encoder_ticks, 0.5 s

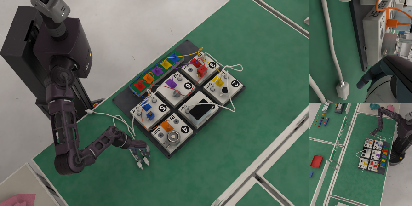R joints 53 73 -111 123 -21 -61 49, 388 -317 36, 40 -63 -67, 79 61 -10, 16, tips 13 19 105, 13 59 105, 6 37 62, -8 34 56, -18 33 50. Torso joints 735. Base. Camera 566 -729 1486, -10 43 -90, 99 13 -5
2651,2873,790,3446,1807,1349,2605,16,13,19,105,13,59,105,6,37,62,-8,34,56,-18,33,50,735,0,0,2048

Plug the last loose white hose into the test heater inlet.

2620,2834,792,3397,1784,1353,2640,15,13,19,105,13,59,105,6,37,62,-8,34,56,-17,32,50,735,0,0,2048
